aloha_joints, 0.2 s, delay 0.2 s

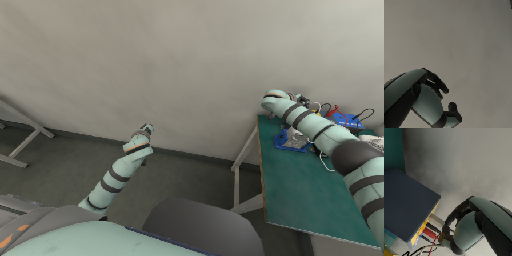R joints 66 32 -62 55 33 -115 63, 635 -363 938, -18 -93 -31, 98 -20 2, 0, tips 14 32 91, 16 44 92, 5 38 53. L joints -3 24 -15 131 1 -91 2, 400 342 879, 27 82 -51, -91 38 13, 12, tips 14 -22 90, 14 -57 92, 5 -36 62. Torso joints 264. Base. Head 14 49. Camera 117 21 1381, 56 15 -81, 24 -97 -2
[-0.053, 0.420, -0.255, 2.292, 0.012, -1.588, 0.036, 0.15, 0.014, -0.022, 0.090, 0.014, -0.057, 0.092, 0.005, -0.036, 0.062, 1.147, 0.554, -1.082, 0.961, 0.568, -2.002, 1.105, 0.00, 0.014, 0.032, 0.091, 0.016, 0.044, 0.092, 0.005, 0.038, 0.053, 0.264, 0.000, 0.000, 0.000, 0.239, 0.850]

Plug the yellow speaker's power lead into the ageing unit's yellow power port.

[-0.051, 0.419, -0.254, 2.294, 0.014, -1.593, 0.034, 0.15, 0.014, -0.022, 0.090, 0.014, -0.057, 0.092, 0.005, -0.036, 0.062, 1.143, 0.564, -1.071, 0.986, 0.579, -2.017, 1.101, 0.00, 0.017, 0.050, 0.079, 0.020, 0.027, 0.078, 0.005, 0.038, 0.054, 0.263, 0.000, 0.000, 0.000, 0.238, 0.850]
